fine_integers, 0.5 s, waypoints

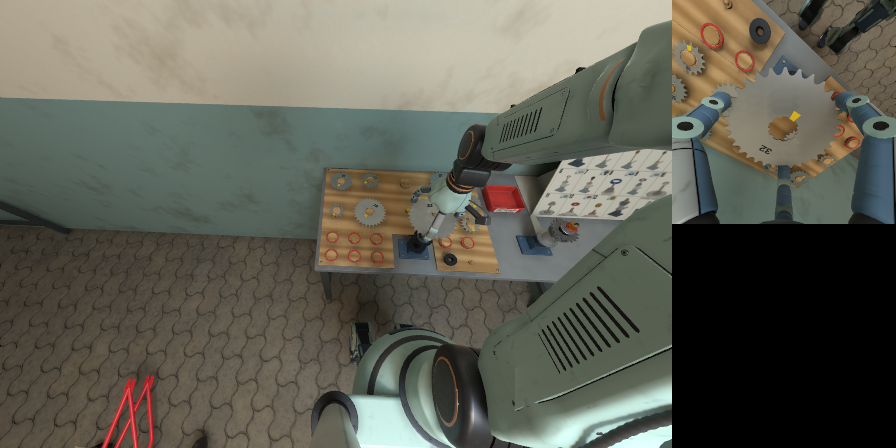R 349 -42 970, 1 0 -100, -13 99 0, 124, tips 0 -72 147, 61 35 147, -59 34 147. Base. Camera 35 213 1509, 46 2 -89, 4 -100 0
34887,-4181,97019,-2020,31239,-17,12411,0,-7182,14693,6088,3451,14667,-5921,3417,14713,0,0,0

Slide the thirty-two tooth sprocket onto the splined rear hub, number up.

32446,-4225,93941,-1578,31370,-14,10933,0,-6325,14896,4839,2633,14868,-4918,2918,14912,0,-3,-1
